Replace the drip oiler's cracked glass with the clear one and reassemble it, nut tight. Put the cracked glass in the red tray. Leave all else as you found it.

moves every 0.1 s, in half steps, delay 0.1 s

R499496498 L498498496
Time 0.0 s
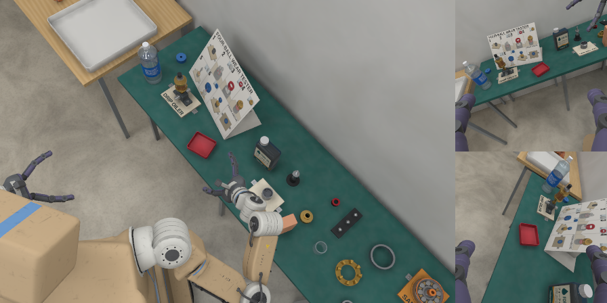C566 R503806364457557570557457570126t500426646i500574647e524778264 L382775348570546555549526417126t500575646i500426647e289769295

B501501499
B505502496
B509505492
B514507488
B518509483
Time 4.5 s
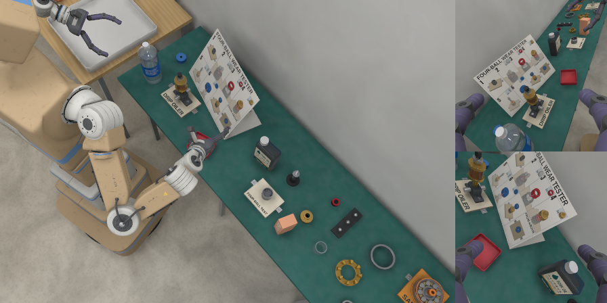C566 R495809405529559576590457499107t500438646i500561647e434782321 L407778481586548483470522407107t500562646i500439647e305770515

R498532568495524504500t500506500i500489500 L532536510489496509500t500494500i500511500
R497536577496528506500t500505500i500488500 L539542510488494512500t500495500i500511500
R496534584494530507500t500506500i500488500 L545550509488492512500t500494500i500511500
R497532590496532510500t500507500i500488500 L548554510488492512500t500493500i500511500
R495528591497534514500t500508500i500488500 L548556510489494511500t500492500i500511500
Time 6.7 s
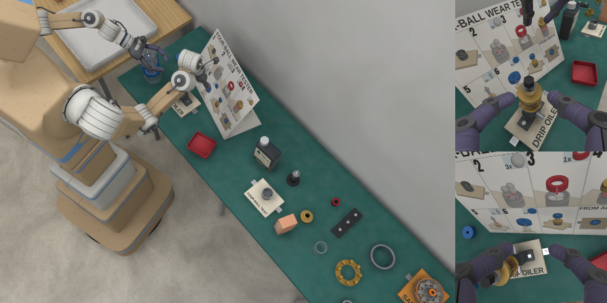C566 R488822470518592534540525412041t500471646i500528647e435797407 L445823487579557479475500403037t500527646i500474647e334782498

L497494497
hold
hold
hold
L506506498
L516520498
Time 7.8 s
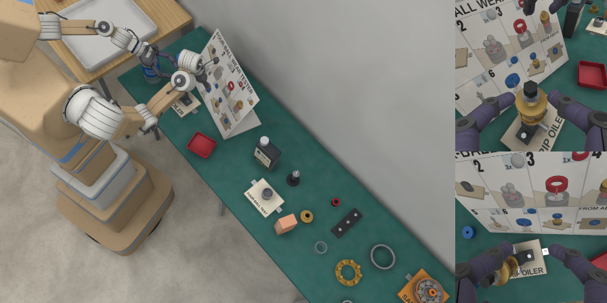C566 R488822470518592534540525412041t500471646i500528647e435797407 L456834485579557479474499403037t500527646i500474647e348778489

L519514494
L508506494
hold
L496496500
hold
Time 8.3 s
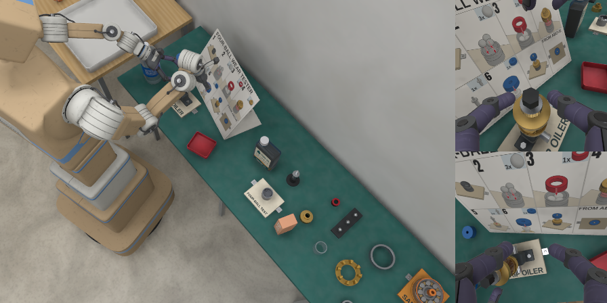C566 R488822470518592534540525412041t500471646i500528647e435797407 L460837484579557479475500403037t500527646i500474647e353775486

hold
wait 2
L495494498
L492494497
hold
hold
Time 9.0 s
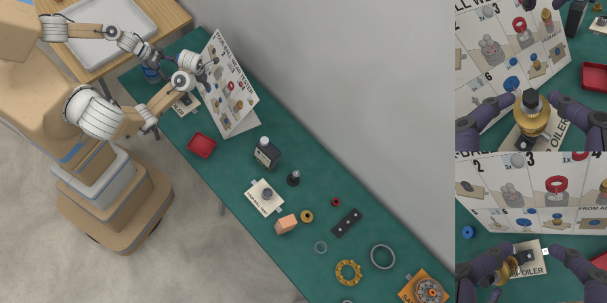C566 R488822470518592534540525412041t500471646i500528647e435797407 L459836484579557479475500403037t500527646i500474647e353776486

L496496500
hold
Lt500494500i500505500
hold
Lt500494500i500505500
Lt500494500i500505500
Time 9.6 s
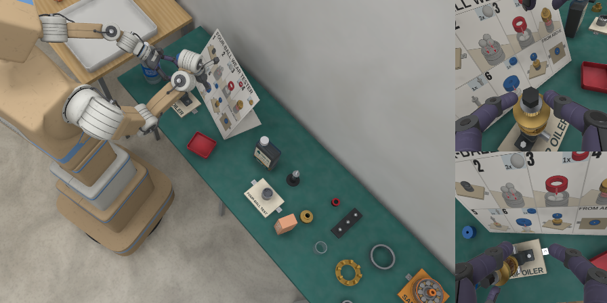C566 R488822470518592534540525412041t500471646i500528647e435797407 L459836484579557479475500403026t500521646i500478647e353776486

Lt500494500i500505500
Lt500494500i500505500
Lt500494500i500505500
Lt500499499i500501499
Lt500495497i500508497
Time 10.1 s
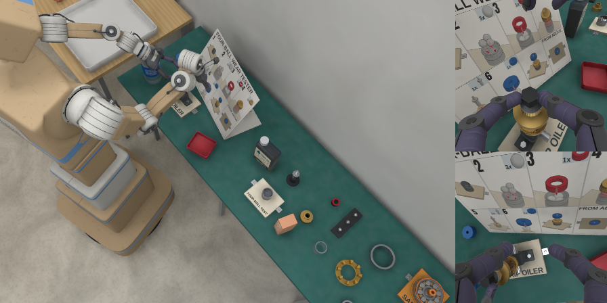C566 R488822470518592534540525412041t500471646i500528647e435797407 L459836484579557479475500403016t500515647i500482647e353776486

Lt500490495i500516494
Lt500486494i500519492
Lt500487495
L495490498
L495480498
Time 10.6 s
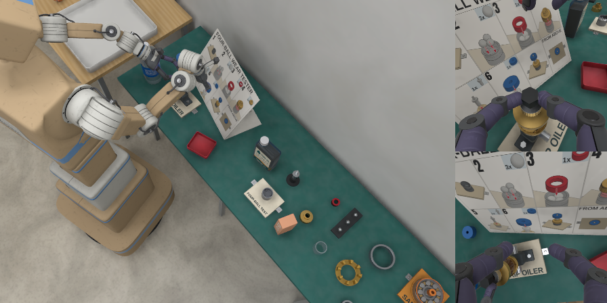C566 R488822470518592534540525412041t500471646i500528647e435797407 L459836484579557479475500403013t500514646i500484646e353776486

L496464500
L497442499
R490500502499508503500 L495428498e489486531
R480508504498520510500 L495418498
R460520512495538519500 L484422502
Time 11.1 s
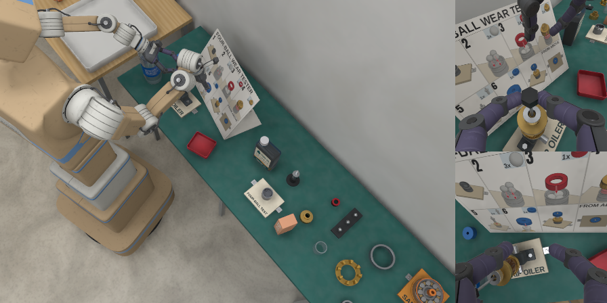C566 R486823470517593532532525409041t500471646i500528647e435797407 L459821484579557480475500403013t500514646i500484646e348775493

R436532524488560529500 L462432512500498500500
R422536537483578533500e525486518 L435448521500494500500
R420534548481584532500e527472539 L412468528500492500500
R430526544483590527500e521460556 L401480533500490500500
R448510532486592519500e515450563 L403486532499490498500
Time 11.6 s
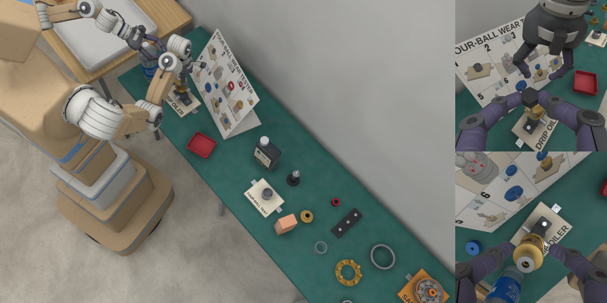C566 R469832479506599511467512406041t500471646i500528647e439794410 L444809489580558484480501402013t500514646i500484646e335778500

R461506521488588514500e504446566 L402486530497492499500
R473516513490574508500e484448565 L401486528498492501500
R483526507493552505500e472458553 L404486529500490500500
R490528502499526503500e471474534 L404486529500490500500
R495522498 L408486528498492501500
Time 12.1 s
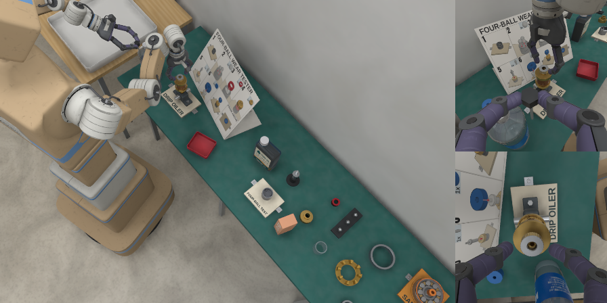C566 R461839484499600500415500447041t500471646i500528647e437781427 L414805499582557493491501400013t500514646i500484646e305781507

R498510496 L413488525498492501500
L427490522500492500500
L450492514
L473494507501498502500
L490496502
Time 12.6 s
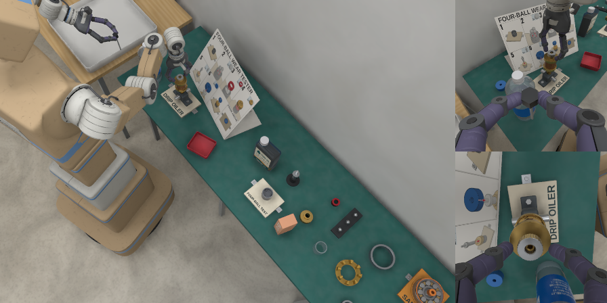C566 R460841484500600500415500448041t500471646i500528647e436781427 L397803505582557498497500400013t500514646i500484646e288777507

hold
hold
hold
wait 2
R501496493 L504498494
hold
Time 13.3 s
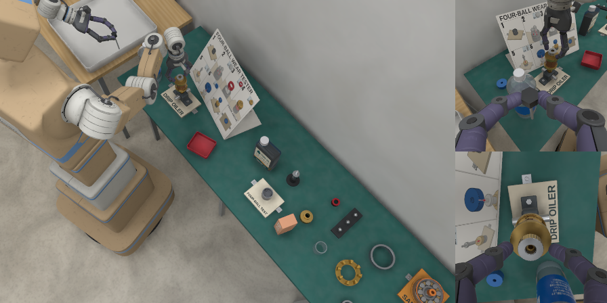C566 R461841484500600500415500447041t500471646i500528647e436781427 L397803505582557498497500400013t500514646i500484646e288777507

R501496493 L503498497
hold
hold
Rt500502500i500498500
Rt500506500i500494500
R501498497
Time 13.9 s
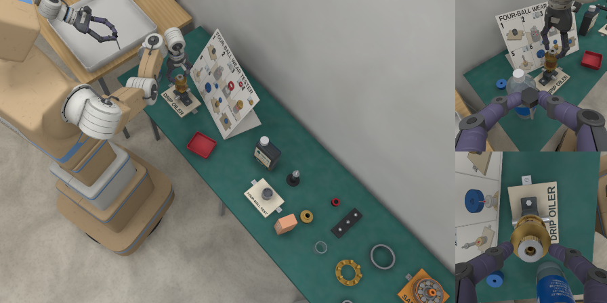C566 R461840484500600500415500447036t500473646i500526647e436781427 L398803505582557498497500400013t500514646i500484646e288778507

Rt500506500i500494500
R500496496t500506500i500494500e498488512
R500496496500492500500t500506500i500494500e496488512
R500496496499480498500t500506498i500491497e498490510
R500496496499460498500t500519492i500473488
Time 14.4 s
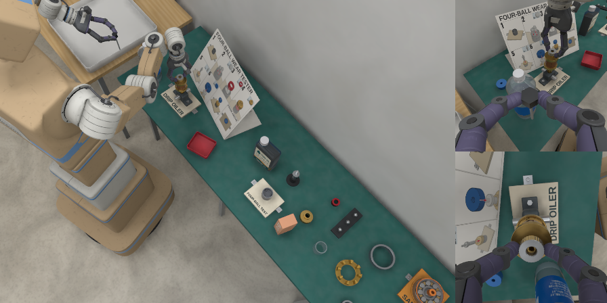C566 R461841484500600500419500442025t500479647i500521647e435779428 L398803505582557498497500400013t500514646i500484646e288778507

R500496496500440500500t500530484i500458475
R500496496500420500500t500533481i500454470
R500496496500404500500t500533482i500454470
R500494494500398500500
R500494494501398502500
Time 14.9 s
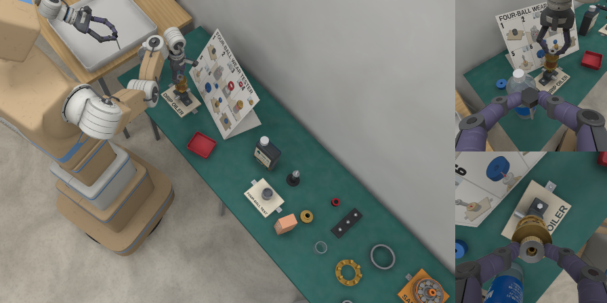C566 R461841484500600499483499401022t500481646i500520646e437784424 L398803505582557498497500400013t500514646i500484646e288778507

R500496496501398502500
R500494496503398501500
R500494496502398499500
R500494496500396500500
R502494495500396500500
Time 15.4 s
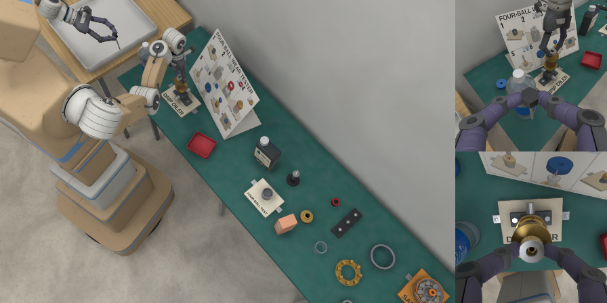C566 R461841484501600500565499424022t500481646i500520646e438786421 L398803505582557498497500400013t500514646i500484646e288778507

R502494495501396502500
R502494495501396502500
R500494496501396502500
R501494497500396500500
R501494497500398500500
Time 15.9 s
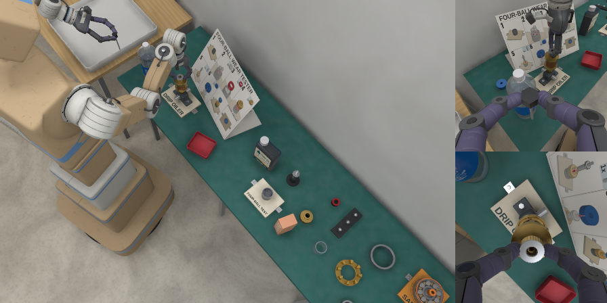C566 R461841484501600499598500522022t500481646i500520646e438788419 L398803505582557498497500400013t500514646i500484646e288778507

R501494497501396502500
R501494497501398502500
R501494497501398502500
R501494497500400500500
R501494497500400500500
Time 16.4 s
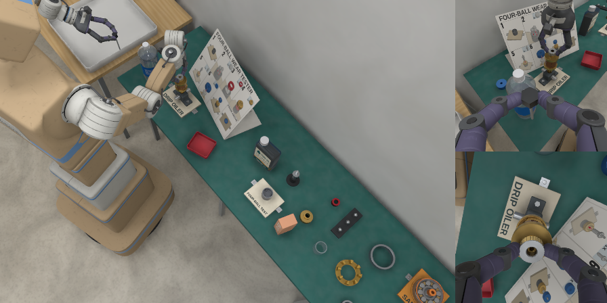C566 R461841483500600500536500593022t500481646i500520646e438787420 L398803505582557498497500400013t500514646i500484646e288778507

R501494497501396502500e518478516
R501494497501398502500
R499494498500396500500
R498494496500400500500
R498494496500400500500
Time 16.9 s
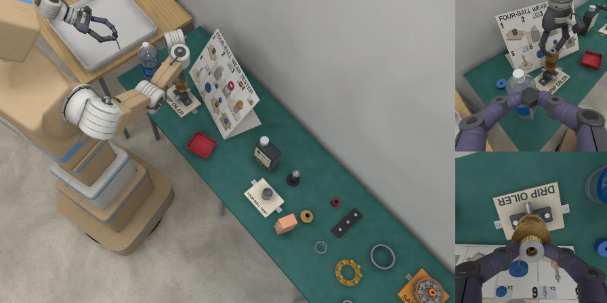C566 R461840484500600501442500582022t500481646i500520646e442783423 L398803505582558498497500400013t500514646i500484646e288778507

R498494496498396501500
R498494496498398501500
R498494496500400500500
R498494496500396500500
R498494496500396500500e522474510
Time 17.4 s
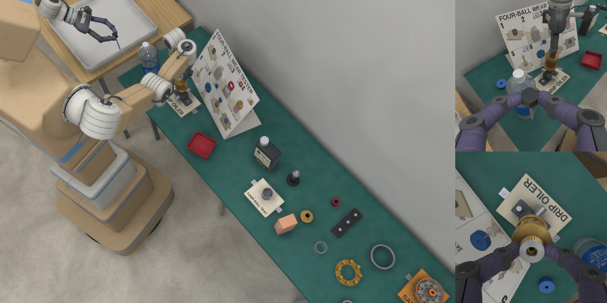C566 R461840484500600500400500496022t500481646i500520646e449775427 L398803505582558498497500400013t500514646i500484646e288778507

R500494496500400500500e509488505
R500494494500400500500e503494503
R500494494500398500500e503494503
R500496494500398500500e501496502
R500494494500396500500e501496502
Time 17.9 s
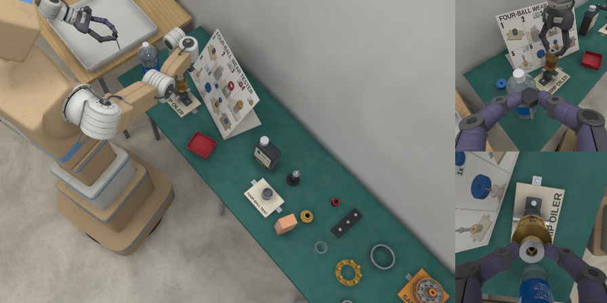C566 R461840484500600500447500415022t500481646i500520646e450774427 L398803505582557498497500400013t500514646i500484646e288778507

R500494494500398500500e501496502
R500496494500402500500
R500496494500414500500e510486504
R500494496502430499500
R500494496502460499500
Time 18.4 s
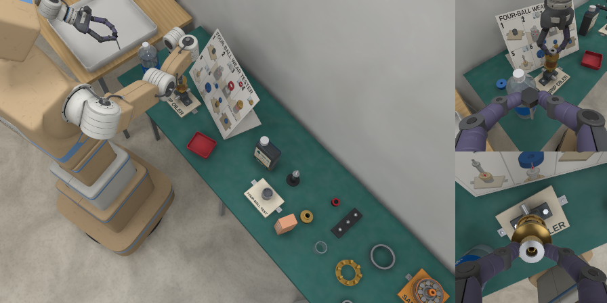C566 R461840484500600500529500404022t500481646i500520646e452772428 L398803505582557498497500400013t500514646i500484646e288778507

hold
hold
Rt500525488i500463480
Rt500509497i500486495
R500496496500500500500t500499500i500501500
Rt500497500i500503500
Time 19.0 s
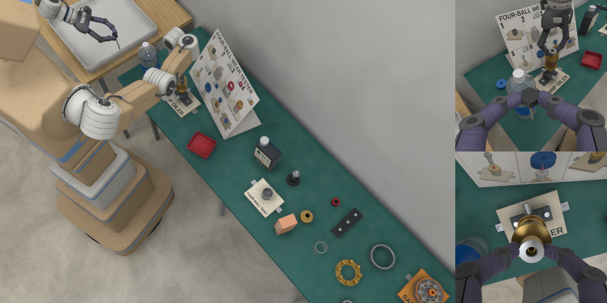C566 R461840484500600500534500406025t500480646i500521647e452771428 L398803505582557498497500400013t500514646i500484646e288778507

R500496494t500496500i500504500
Rt500493500i500506500
Ri500505500
Rt500497500i500503500
R498496496500502500500
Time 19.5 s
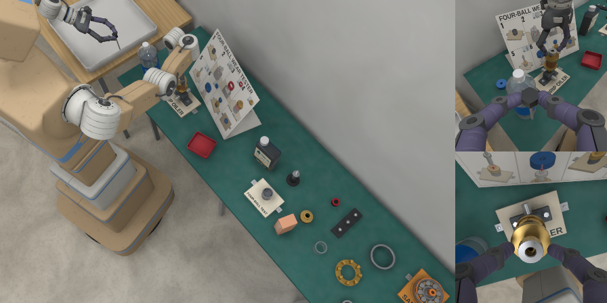C566 R461840484500600500534500406039t500472646i500527647e452771428 L398803505582557498497500400013t500514646i500484646e288778507

R498496496500512500500
R498496496500524500500
R498496496500548500500
R500496496500570500500
R500496496500590500500e482524492
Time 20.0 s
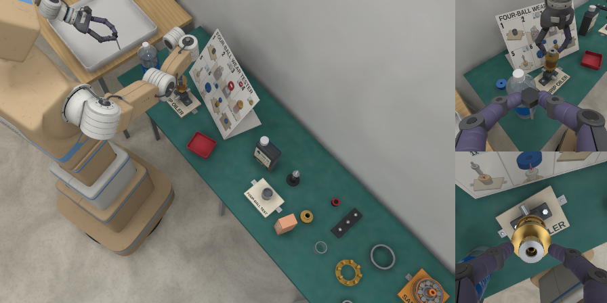C566 R461840484500600499499499400039t500472646i500528647e451773427 L398803505582557498497500400013t500514646i500484646e288778507

R498496496502602499500
R498498494500608500500
R498496494500606500500
R498496496499606498500
R498498496499608498500
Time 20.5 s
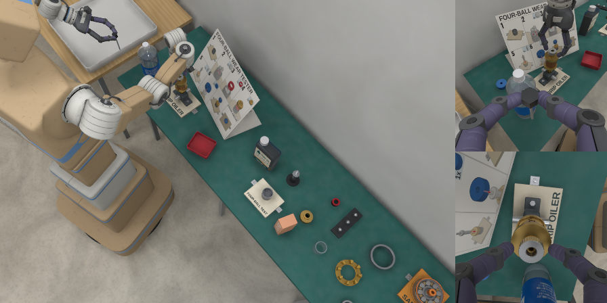C566 R461840484500600500415499447039t500472646i500528647e443781424 L398803505582558498497500400013t500514646i500484646e288778507

R500498496500608500500
R500496496502608499500
R499496498501606497500
R498498496499606498500
R498498496500606500500
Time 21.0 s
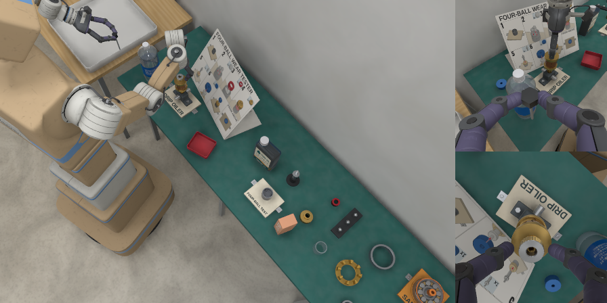C566 R461840483500600500411500545039t500472646i500528647e439786421 L398803505582557498497500400013t500514646i500484646e288778507

R501498497500608500500
R501496497500606500500
R500496496502606499500
R500498496502606499500
R501498497500606500500
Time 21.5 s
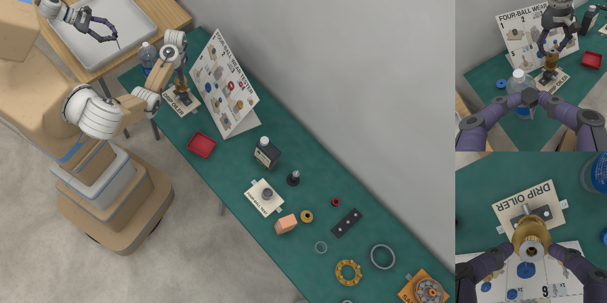C566 R461840483500600500483500598039t500472646i500528647e438788419 L398803505582557498497500400013t500514646i500484646e288778507

R501498497500608500500
R499496498500608500500
R498496496500608500500
R500498496499608498500
R501498497499608498500
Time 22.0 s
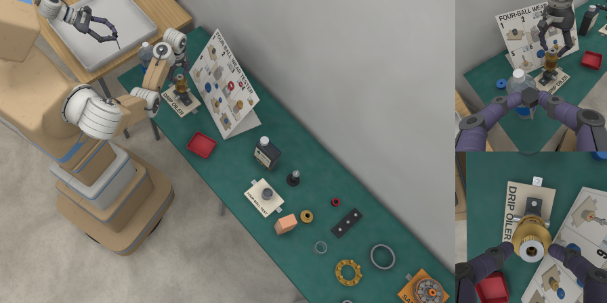C566 R461840483500600500582500557039t500472646i500528647e438787420 L398803505582557498497500400013t500514646i500484646e288778507

R499496498500606500500
R498498496500608500500
R500496496500606500500
R501496497500610500500
R499498498499606498500
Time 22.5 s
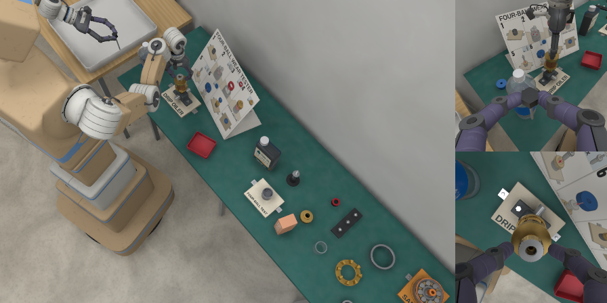C566 R461840483499600500595500469039t500472646i500528647e438785423 L398803505582557498497500400013t500514646i500484646e288778507

R498498496499608498500
R500496496500608500500
R500496496500606500500
R498496496499608498500e492482516
R498496496499606498500e498494505
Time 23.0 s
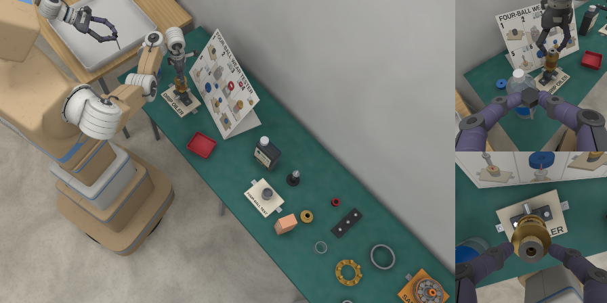C566 R461840484500600500513500401039t500472646i500528647e435779429 L398803505582557498497500400013t500514646i500484646e288778507

R500496496500608500500e499498503
R500496496500608500500e500496504
R500496496500604500500e499496503
R500496496500592500500e499496503
R500496496500568500500e499496503
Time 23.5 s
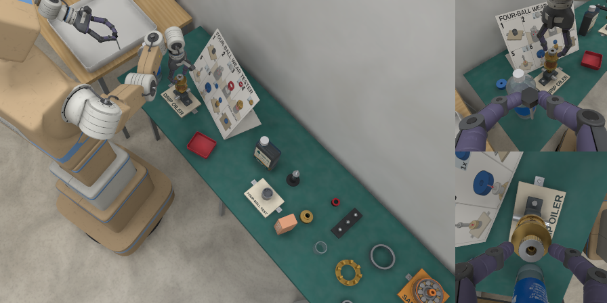C566 R461840484500600500425500434039t500472646i500528647e435778429 L398803505582557498497500400013t500514646i500484646e288777507

R500496496500538500500
R500496496500514500500
hold
hold
Rt500505500i500495500
R500498494
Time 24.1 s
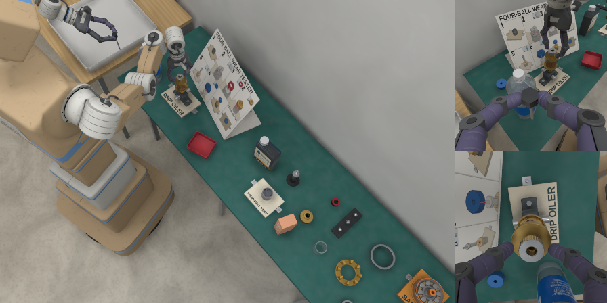C566 R461840484500600500415500448039t500472646i500528647e435778429 L398803505582557498497500400013t500514646i500484646e288777507

Rt500505500i500495500
Rt500505500i500495500
Rt500505500i500495500
Rt500500499i500495500
Rt500505498i500493497
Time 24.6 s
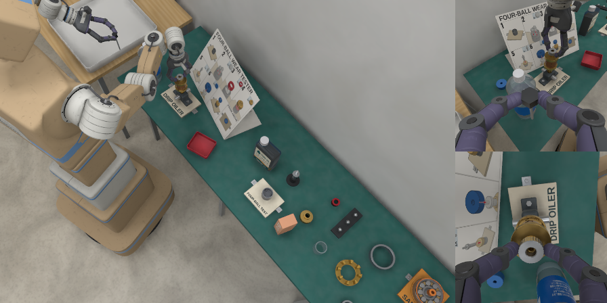C566 R461840484500600500415500448026t500478646i500521647e435778429 L398803505582557498497500400013t500514646i500484646e288777507

Rt500513495i500481492
Rt500521492i500472487
Rt500522491i500470486
R498496496500494500500
R498496496500486500500
R500496496500468500500e501500502
R500496496502442499500
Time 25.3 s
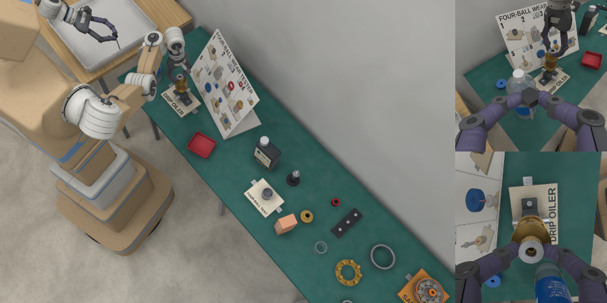C566 R461840484500600499419500441022t500480646i500519646e435779429 L398803505582557498497500400013t500514646i500484646e288778507

R498494496502420499500
R498494496500402500500
R500496496500394500500
R500496496501394502500
R498496496501394502500
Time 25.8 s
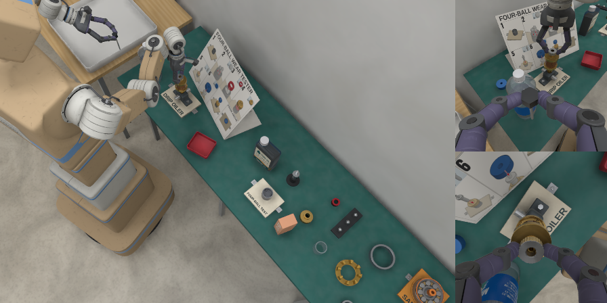C566 R461840484500600500491500400022t500480646i500519646e437784424 L398803505582557498497500400013t500514646i500484646e288778507

R498496496500394500500
R500496496500394500500
R500496496501392502500
R500496496501392502500
R500496496501390502500
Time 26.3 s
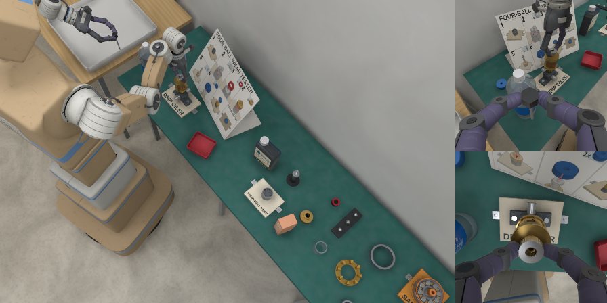C566 R461840484500600499581499441022t500480646i500519646e438787420 L398803505582557498497500400013t500514646i500484646e288778507

R500496494501392502500
R500496496500394500500
R500496496500394500500
R500496496501394502500
R500496496501394502500
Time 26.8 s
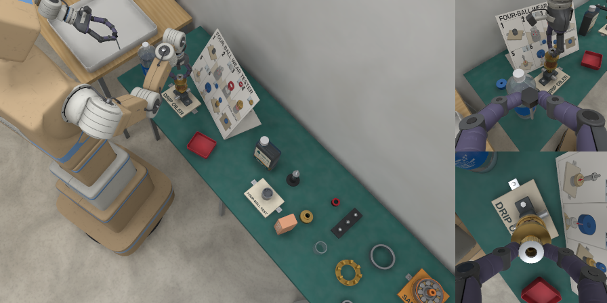C566 R461840484501600500592500539022t500480646i500519646e438788419 L398803505582557498497500400013t500514646i500484646e288778507

R500496496501390502500
R500496496500392500500
R500496496500392500500
R500496496500392500500
R500496496498392501500e518476518
